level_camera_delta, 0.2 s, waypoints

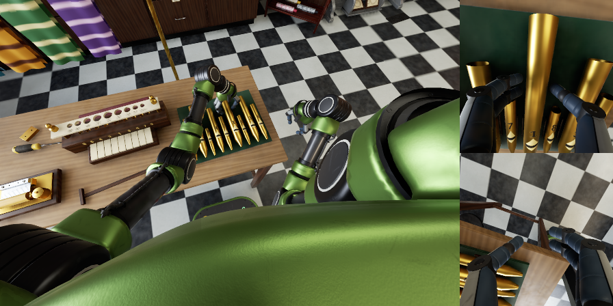R 290 681 400, 6 100 7, 66 1 -75, 39, tips 0 -29 145, 12 28 146, -12 27 146. L -14 719 521, 0 100 0, 95 0 31, 42, tips 0 30 145, 12 -29 147, -12 -29 146. Base. Head -16 68. Camera 751, 0 93 37, 100 0 0

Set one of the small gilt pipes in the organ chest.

R500500500500500500499t500500500i500500500m500500500 L500500500500500500473t500489500i500511500m500511500 B500500500
